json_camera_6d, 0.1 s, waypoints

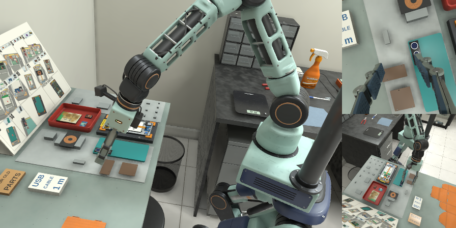R -192 103 837, -44 72 53, 12 -54 83, 65. Base. Camera 1444, 11 -83 -55
{"arm": {"position": [-0.192, 0.103, 0.837], "rotation": [-0.889, -0.433, -0.148, 0.124, -0.541, 0.832], "gripper": 0.065}, "base": [0.000, 0.000, 0.000]}

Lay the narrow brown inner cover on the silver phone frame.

{"arm": {"position": [-0.199, 0.124, 0.830], "rotation": [-0.884, -0.444, -0.146, 0.132, -0.537, 0.833], "gripper": 0.065}, "base": [0.000, 0.000, 0.000]}
